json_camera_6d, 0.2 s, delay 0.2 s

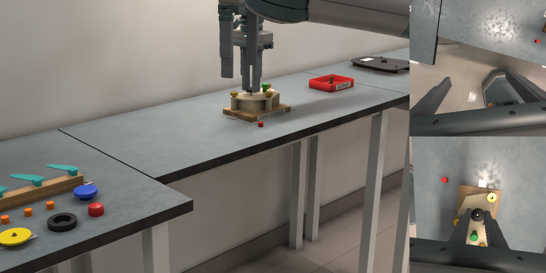R 135 -145 1644, 2 94 33, -65 -24 72, 31. L 77 -156 1234, 1 94 33, 44 -30 85, 128. Camera 491, -1 -94 -33
{"right": {"position": [0.135, -0.145, 1.644], "rotation": [-0.763, 0.227, -0.606, -0.647, -0.242, 0.723], "gripper": 0.031}, "left": {"position": [0.077, -0.156, 1.234], "rotation": [-0.898, -0.134, 0.419, 0.439, -0.301, 0.846], "gripper": 0.128}}

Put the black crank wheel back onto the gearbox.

{"right": {"position": [0.135, -0.139, 1.646], "rotation": [-0.762, 0.225, -0.607, -0.647, -0.244, 0.723], "gripper": 0.021}, "left": {"position": [0.078, -0.156, 1.234], "rotation": [-0.898, -0.135, 0.418, 0.439, -0.300, 0.847], "gripper": 0.128}}
